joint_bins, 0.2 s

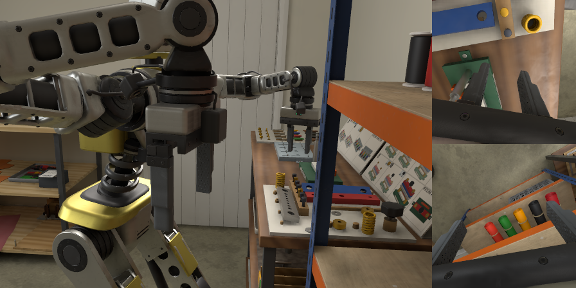R joints 27 103 -6 121 -69 102 -151, 291 -391 220, 0 0 -100, 0 100 0, 110. L joints 68 76 -59 124 -89 101 -52, 345 317 120, 1 1 -100, -99 15 -1, 39. Torso joints 342. Base. Camera 464 -788 399, -31 92 -24, 94 33 2

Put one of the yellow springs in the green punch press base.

129 128 127 128 127 127 128 255 123 120 121 152 122 122 145 95 129 128 128 128
